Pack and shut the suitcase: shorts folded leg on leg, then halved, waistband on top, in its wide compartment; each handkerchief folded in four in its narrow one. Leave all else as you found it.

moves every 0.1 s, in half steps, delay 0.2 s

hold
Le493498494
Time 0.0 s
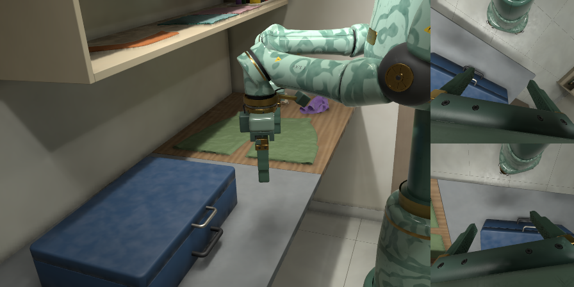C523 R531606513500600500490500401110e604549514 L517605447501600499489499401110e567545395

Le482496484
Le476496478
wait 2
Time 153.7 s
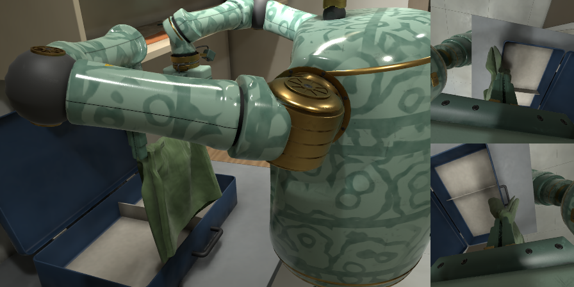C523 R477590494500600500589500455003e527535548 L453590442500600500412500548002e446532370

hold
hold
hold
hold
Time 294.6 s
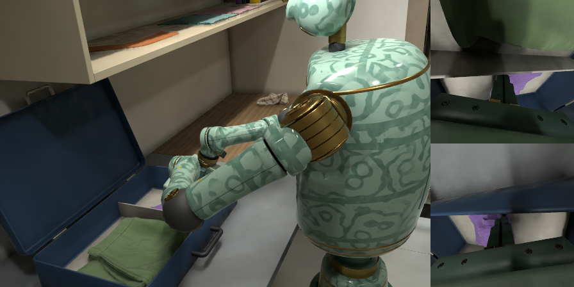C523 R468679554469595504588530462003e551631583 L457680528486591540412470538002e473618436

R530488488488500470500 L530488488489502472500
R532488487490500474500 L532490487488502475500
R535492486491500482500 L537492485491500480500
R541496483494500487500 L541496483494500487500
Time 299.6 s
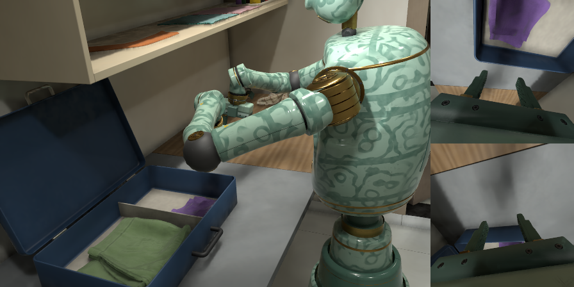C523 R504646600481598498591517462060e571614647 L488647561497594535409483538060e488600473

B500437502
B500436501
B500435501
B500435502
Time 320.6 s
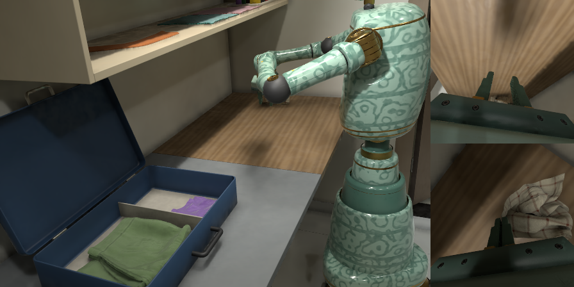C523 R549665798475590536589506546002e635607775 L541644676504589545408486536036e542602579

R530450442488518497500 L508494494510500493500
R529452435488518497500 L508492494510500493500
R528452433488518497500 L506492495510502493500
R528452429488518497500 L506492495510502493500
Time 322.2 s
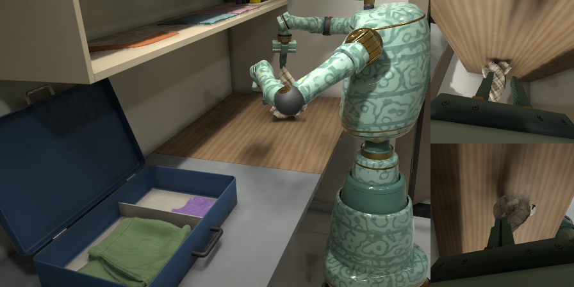C523 R570621742492599510599509492002e630581780 L547638672524569568407495537036e549607564

R502444444488516497500 L506492495510502493500
R501446446488516497500 L507494497510502493500
R499446447488516499500 L507494497508500494500
R498448450490514498500 L507494497508500494500
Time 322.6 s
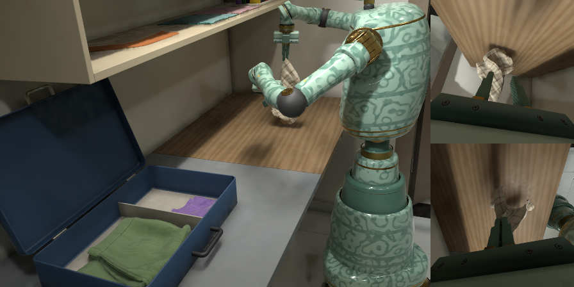C523 R571609730494600502598506479002e624570777 L548637671528563572408497538036e551608561

R498450454490514498500 L506494495508502494500
R496452458490512498500 L505494496506502495500
R495454461491512500500 L505494497507500497500
R494458463493512499500 L505494497507500497500
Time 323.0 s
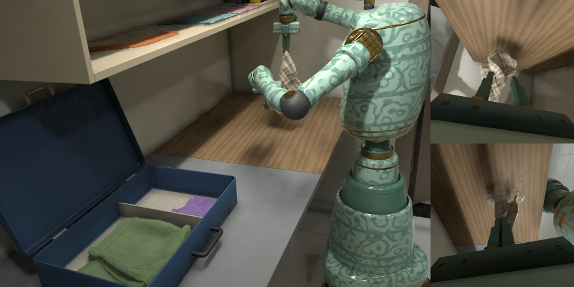C523 R570598719495600496595503468002e620562773 L549636670531558575408499539036e553609559

R494464468493510499500 L506494495505502496500
R497478479 L503496496503502496500
L500498500502500499500
L501500502
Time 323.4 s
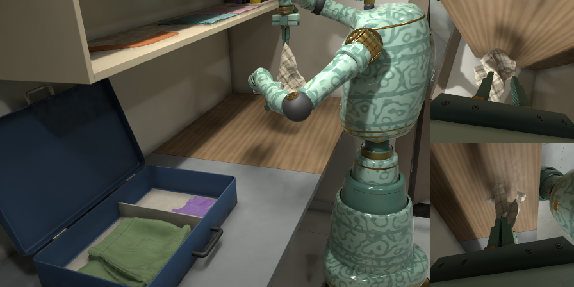C523 R568590712496599491592500461002e617556769 L550635669534553578408500540036e554610558

hold
hold
hold
hold
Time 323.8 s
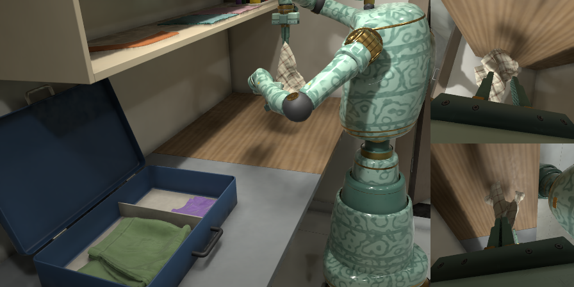C523 R568590712496599491592500461002e617556769 L550635669533553578408500539036e554610558

hold
hold
hold
hold
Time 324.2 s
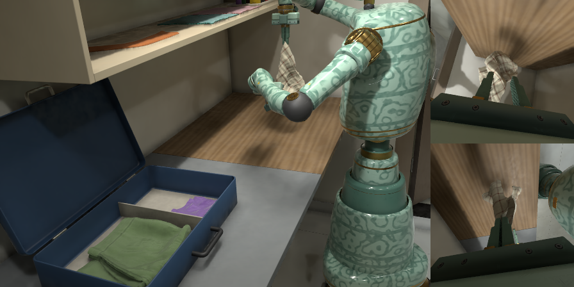C523 R568590712496599491592500461002e617556769 L550635669533553578408500539036e554610558

hold
hold
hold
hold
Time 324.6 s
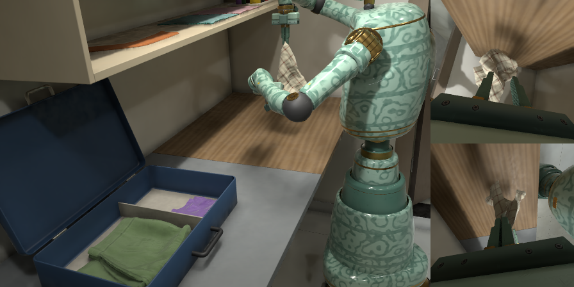C523 R568590712496599491592500461002e617556769 L550635669533553578408500539036e554610558

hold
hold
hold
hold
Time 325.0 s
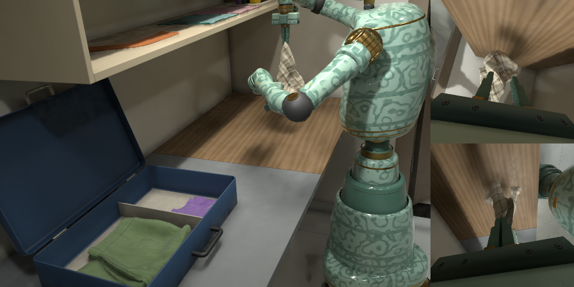C523 R568590712496599491592500461002e617556769 L550635669533553578408500539036e554610558

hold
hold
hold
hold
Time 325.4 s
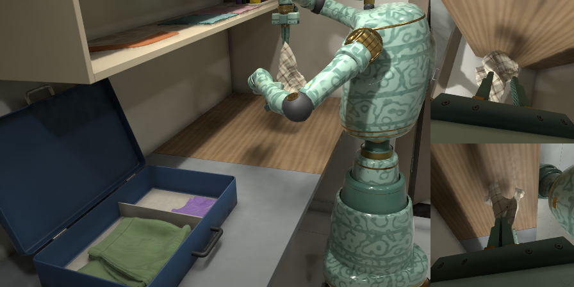C523 R568590712496599491592500461002e617556769 L550635669533553578408500539036e554610558

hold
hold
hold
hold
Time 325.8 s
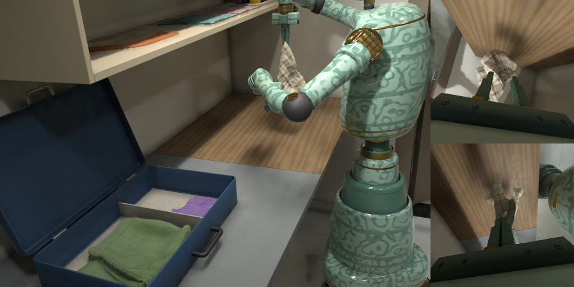C523 R568590712496599491592500461002e617556769 L550635669533553578408500539036e554610558

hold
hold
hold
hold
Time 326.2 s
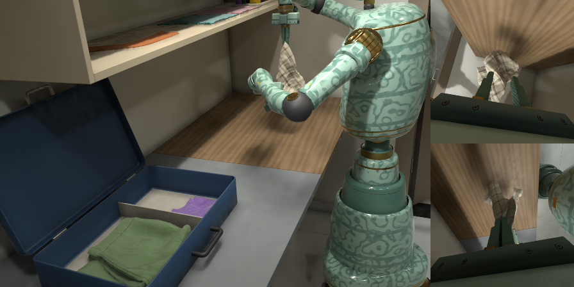C523 R568590712496599491592500461002e617556769 L550635669533553578408500539036e554610558

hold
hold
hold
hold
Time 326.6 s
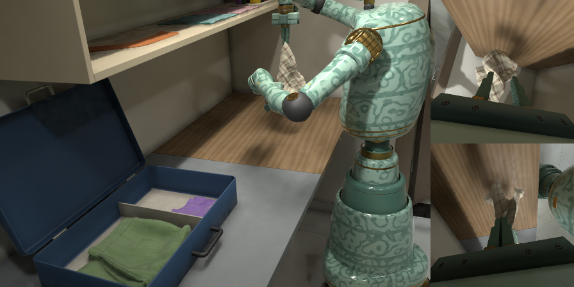C523 R568590712496599491592500461002e617556769 L550635669533553578408500539036e554610558

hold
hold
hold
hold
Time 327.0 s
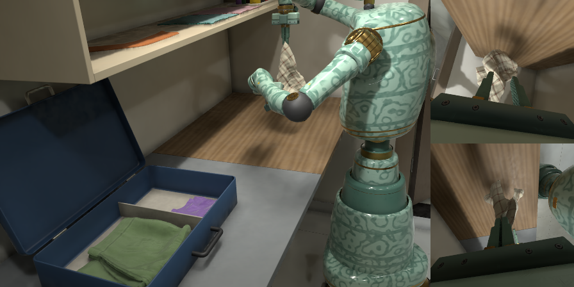C523 R568590712496599491592500461002e617556769 L550635669533553578408500539036e554610558

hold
R501500502497514499500
R502500504495528498500
R503500505495532498500
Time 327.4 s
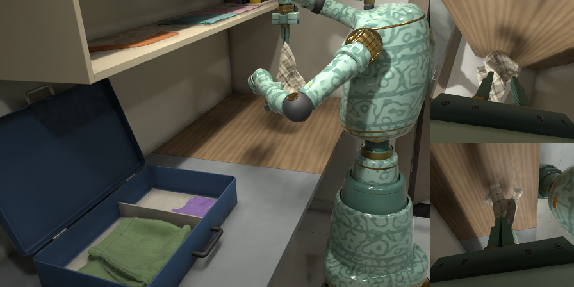C523 R568590712496599491592500460002e617556769 L550635669533553578408500539036e554610558

R502500504495532498500 L503498501
R500500504496532497500
R502500504496534497500 L503500501
R502500504495534498500e511504508
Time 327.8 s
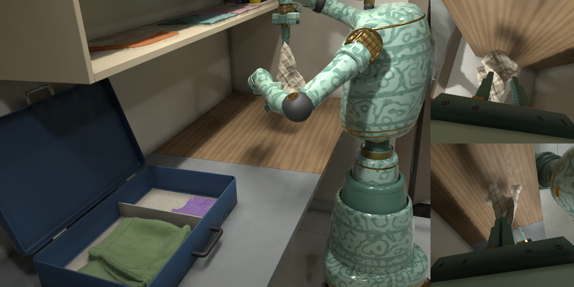C523 R568590713494599488579497439002e620555771 L550635669533553578408500539036e554610558

R503500505494534496500 L503500501
R501502506494536496500
R500500504494536496500 L503500501
R503500505494536496500
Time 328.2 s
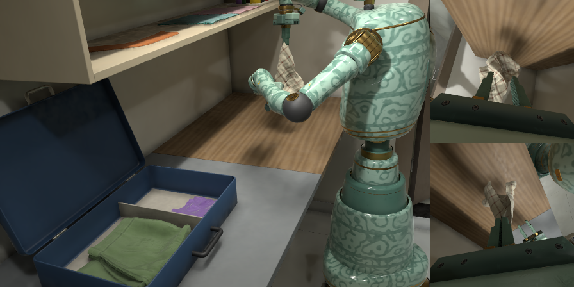C523 R569591714493599485558492419002e622555772 L550635670533553578408500539036e554611558

R503500505494536496500 L503500501502500499500
R503502505494536496500 L504500503
R502502504494536496500 L504500503
R503502505493536494500 L504500503
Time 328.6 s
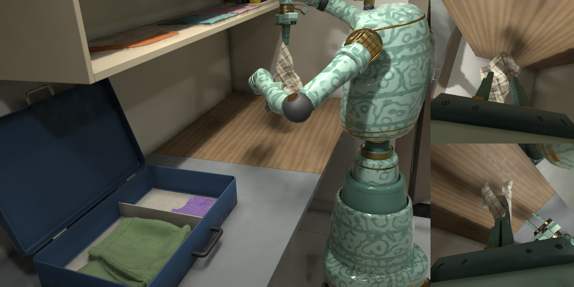C523 R569591715491598483538487408002e625554773 L551635670534552578408500539036e554611558

R503500505493536494500 L504500503
R500500504493536494500 L504500503502498499500
R500500504493536494500 L504502503
R503500505493538494500 L503502501
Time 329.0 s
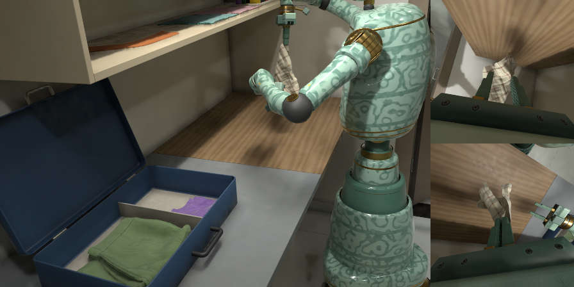C523 R569591716490597480508481402002e628552774 L551635671533552579408500539036e554612558

R503502505493538494500 L504502503
R502500504493536494500 L506500504
R503502505493536494500 L506500504502500499500
R503500505492536493500 L504502503
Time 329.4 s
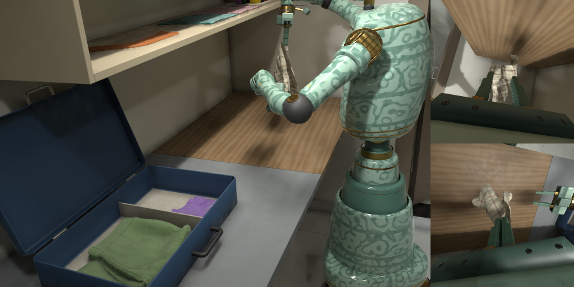C523 R569592717488597478483476404002e631551775 L552636671533552579408500539036e555612559

R503500505492536493500 L504502503
R500500504492536493500 L504500505
R500502504491536495500 L506500504502498499500
R501502506491536495500 L506502504
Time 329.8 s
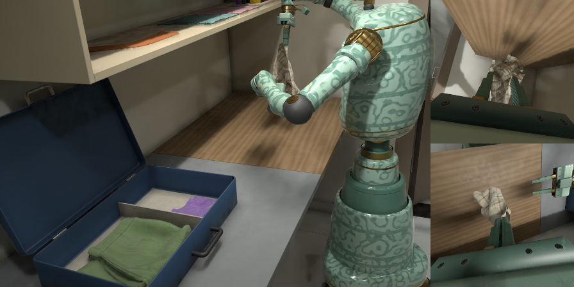C523 R569592718486596476457472414002e634551776 L553636672533551579408500539036e555613559

R503500505492536493500 L506502504
R502500504491534491500 L506502504
R502500504492534493500 L506502504502500499500
R503500505492534493500 L507502506
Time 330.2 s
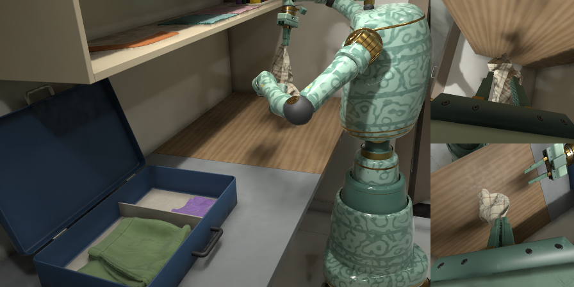C523 R569593720484595474434470431002e636550777 L554637673533550580407500538036e555614559

R503502505490532494500 L507502506503498501500
R502502504490532494500 L507502506
R502500504492532493500 L504502505502500499500
R502500504492532493500 L504502505502500499500
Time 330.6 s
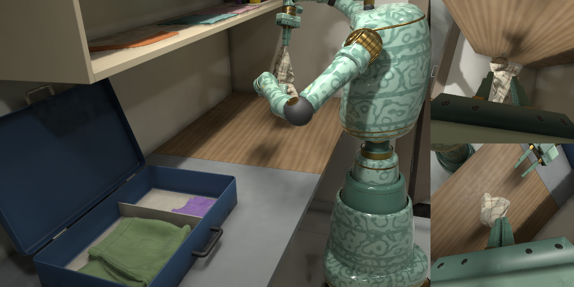C523 R570593721482594471418469451002e639550778 L555637674532549581407500537036e556615560

R500500504492530493500 L507504506
R502502504492528493500 L509504505502498499500
R502500504492526493500 L507502506
R501500502494518496500
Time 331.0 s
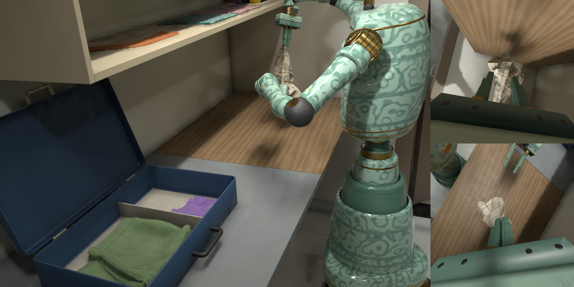C523 R570593722480593470408472474002e641549778 L556638675532548582407500537036e556616560

hold
R503500501500500500500 L502500499
R502498499
hold
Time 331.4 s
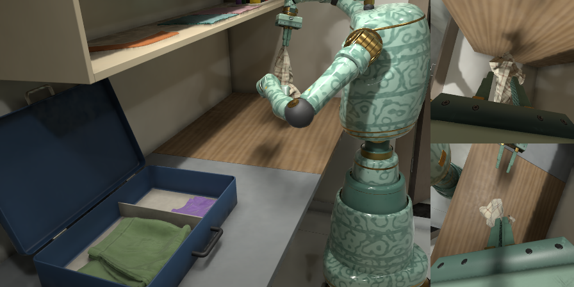C523 R570594722479593469405474485002e642550778 L557638676532547582407500536036e556616560

hold
hold
hold
hold
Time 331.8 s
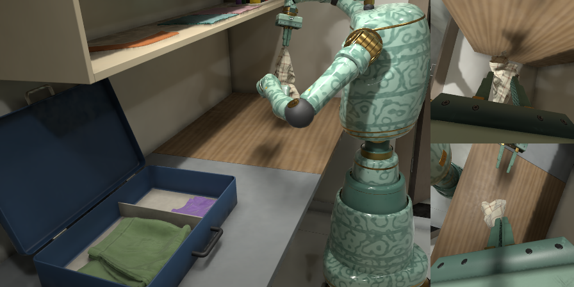C523 R570593722479593469405474484002e642549778 L557638676532547582407500536036e556616560

hold
hold
hold
hold
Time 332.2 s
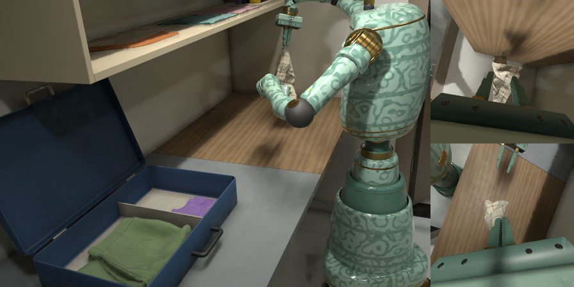C523 R570593722479593469405474484002e642549778 L557638676532547582407500536036e556616560

hold
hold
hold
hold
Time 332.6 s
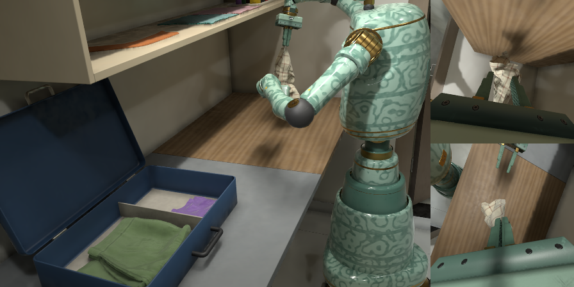C523 R570593722479593469405474484002e642549778 L557638676532547582407500536036e556616560

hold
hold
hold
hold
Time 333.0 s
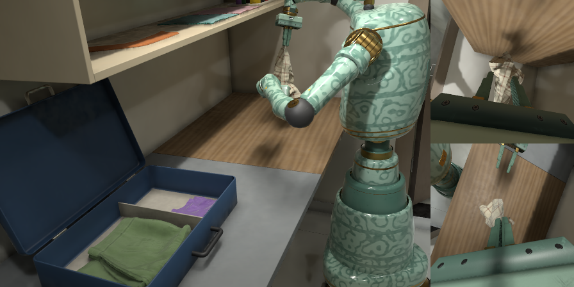C523 R570593722479593469405474484002e642549778 L557638676532547582407500536036e556616560

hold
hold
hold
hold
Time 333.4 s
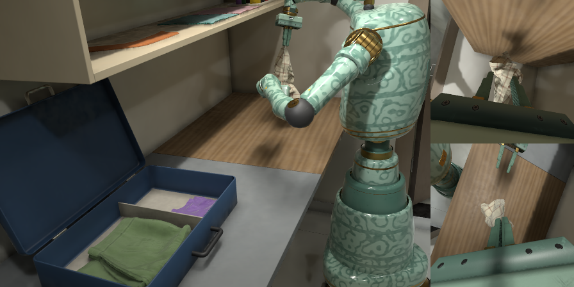C523 R570593722479593469405474484002e642549778 L557638676532547582407500536036e556616560

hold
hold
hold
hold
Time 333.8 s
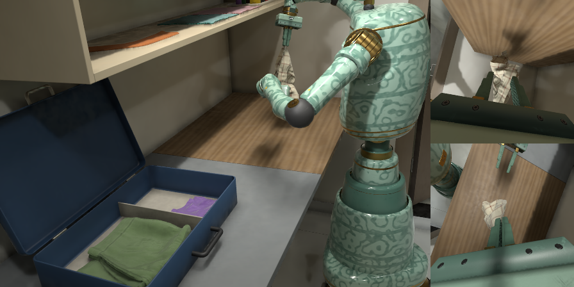C523 R570593722479593469405474484002e642549778 L557638676532547582407500536036e556616560

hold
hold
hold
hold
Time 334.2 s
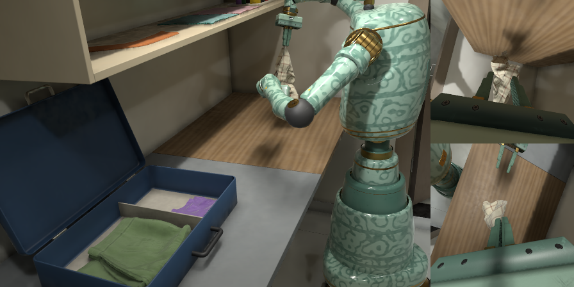C523 R570593722479593469405474484002e642549778 L557638676532547582407500536036e556616560

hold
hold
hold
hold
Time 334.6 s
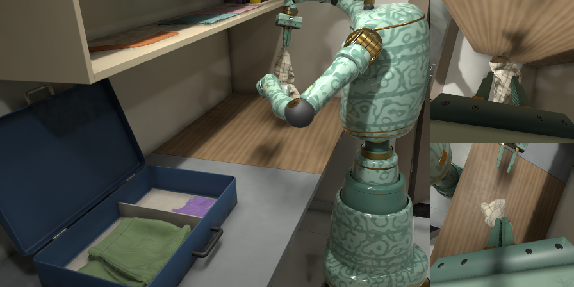C523 R570593722479593469405474484002e642549778 L557638676532547582407500536036e556616560

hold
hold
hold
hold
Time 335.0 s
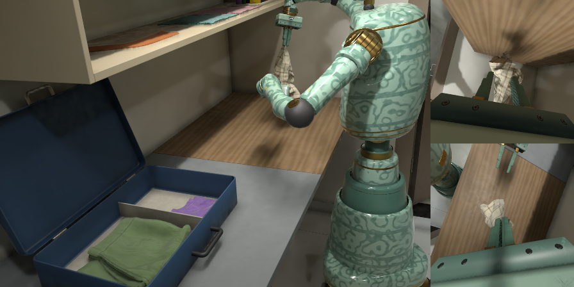C523 R570593722479593469405474484002e642549778 L557638676532547582407500536036e556616560

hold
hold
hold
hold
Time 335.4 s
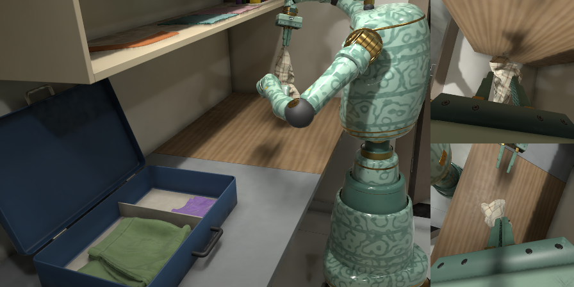C523 R570593722479593469405474484002e642549778 L557638676532547582407500536036e556616560

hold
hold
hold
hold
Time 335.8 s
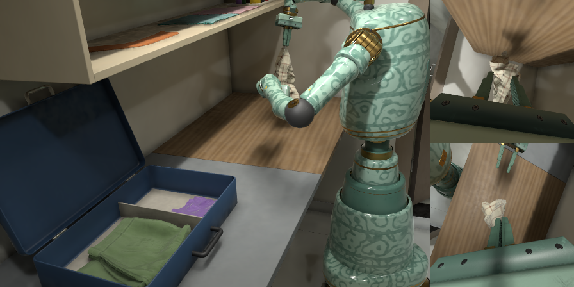C523 R570593722479593469405474484002e642549778 L557638676532547582407500536036e556616560

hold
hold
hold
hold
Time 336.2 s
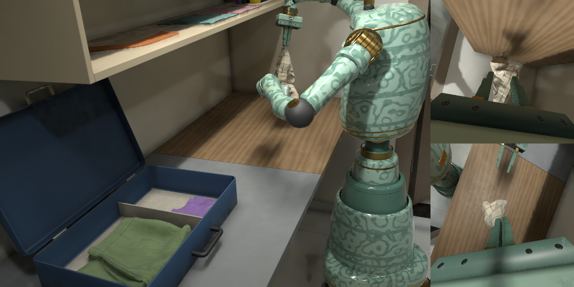C523 R570593722479593469405474484002e642549778 L557638676532547582407500536036e556616560

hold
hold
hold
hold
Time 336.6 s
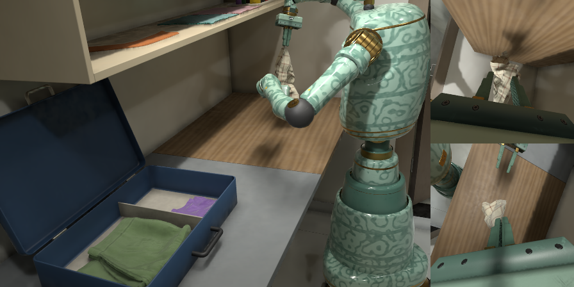C523 R570593722479593469405474484002e642549778 L557638676532547582407500536036e556616560

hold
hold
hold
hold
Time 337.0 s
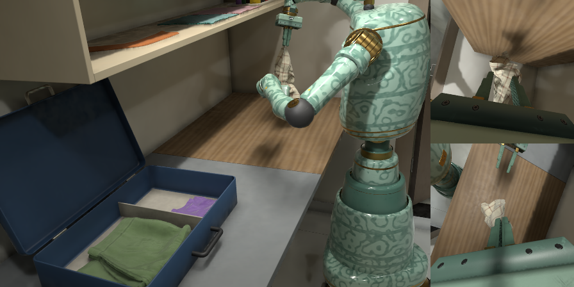C523 R570593722479593469405474484002e642549778 L557638676532547582407500536036e556616560

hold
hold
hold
R500500500501492502500 L501502502504502498500
R500498500504484503500 L499506503507504497500
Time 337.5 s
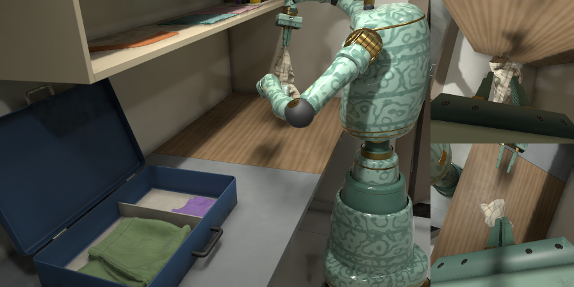C523 R570593722479593469405474484002e642549778 L557638676532547582407500536036e556616560

R500498500504478503500 L499508503509506496500
R500498500504476503500 L500508504509506496500
R500498500504474505500 L501510506511508495500
R500496500503472507500 L501510506511508495500
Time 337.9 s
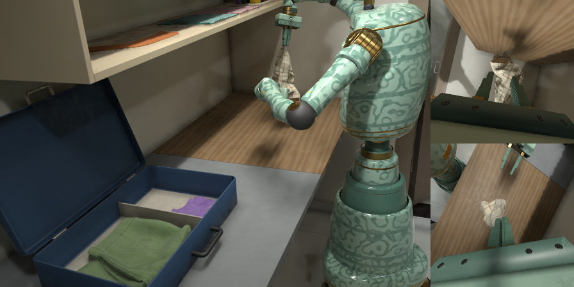C523 R570593722482593468409472470002e640550778 L557640677537541583408501540036e558619562

R500496500503470507500 L500510504513508494500
R500498500504468505500 L500512504513508494500
R500498500504468505500 L501512506513508494500
R498498501503468507500 L501512506513508494500
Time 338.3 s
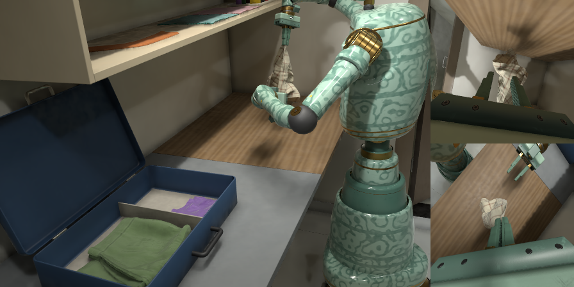C523 R570593722486593468419470449002e639552778 L557643678544532584411501546036e560625564

R500498500503468507500 L501512506513508494500
R500496500503470505500 L500510504513508494500
R500496500503472505500 L502508504513508494500
R500498500503474505500 L502508504511506495500
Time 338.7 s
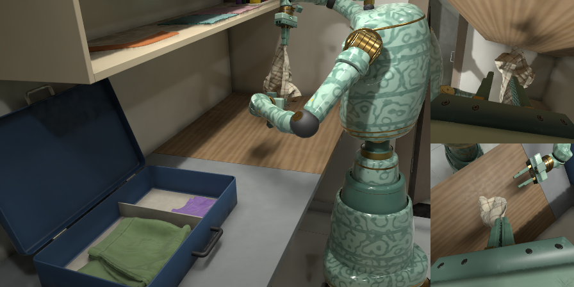C523 R569592722489594467435468431002e636553778 L557645679550522584414500551036e562629569

R500498500502478504500 L500508504509504496500
R500498500502482504500 L500506504507504497500
L501504502
hold
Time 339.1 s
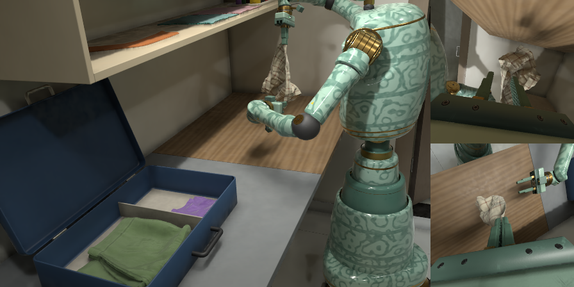C523 R569592722492594467448467421002e635554778 L557647680554514583416500555036e564633572

hold
hold
hold
hold
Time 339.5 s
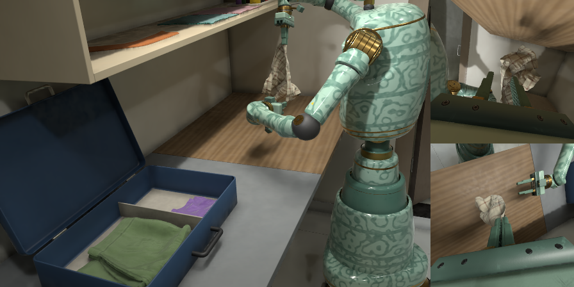C523 R569592722492594467449467420002e635554778 L557647680554514583416500555036e564633572

hold
hold
hold
hold
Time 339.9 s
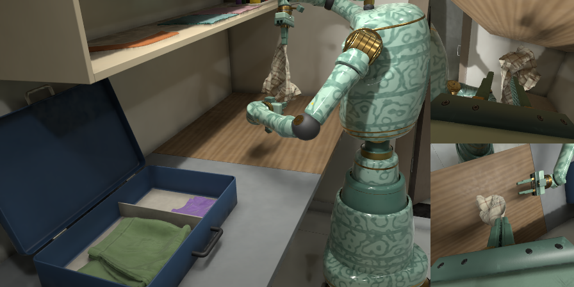C523 R569592722492594467449467420002e635554778 L557647680554514583416500555036e564633572

hold
hold
hold
hold
